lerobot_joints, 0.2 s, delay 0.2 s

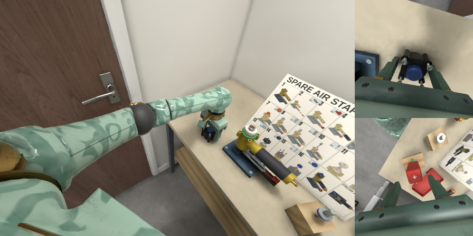R joints 106 91 -87 132 -124 123 -113, 312 -383 264, 0 1 -100, 93 38 0, 66. L joints 64 11 -63 57 87 -106 44, 567 112 22, 0 0 -100, 48 88 0, 71. Torso joints 354. Base. Camera 130 39 571, 60 33 -73, 49 -87 0
{"right_j1.pos": 106.3, "right_j2.pos": 90.7, "right_j3.pos": -87.3, "right_j4.pos": 132.2, "right_j5.pos": -123.8, "right_j6.pos": 123.3, "right_j7.pos": -112.8, "right_grip.pos": 60, "left_j1.pos": 64.0, "left_j2.pos": 10.8, "left_j3.pos": -62.9, "left_j4.pos": 56.7, "left_j5.pos": 86.8, "left_j6.pos": -106.3, "left_j7.pos": 43.9, "left_grip.pos": 64, "t1.pos": 354.2, "forward.pos": 0.0, "left.pos": 0.0, "turn_left.pos": 0.0}

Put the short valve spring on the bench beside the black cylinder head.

{"right_j1.pos": 106.3, "right_j2.pos": 90.7, "right_j3.pos": -87.3, "right_j4.pos": 132.3, "right_j5.pos": -123.8, "right_j6.pos": 123.3, "right_j7.pos": -112.8, "right_grip.pos": 60, "left_j1.pos": 64.6, "left_j2.pos": 11.3, "left_j3.pos": -62.7, "left_j4.pos": 58.2, "left_j5.pos": 88.1, "left_j6.pos": -108.1, "left_j7.pos": 45.5, "left_grip.pos": 65, "t1.pos": 354.2, "forward.pos": 0.0, "left.pos": 0.0, "turn_left.pos": 0.0}
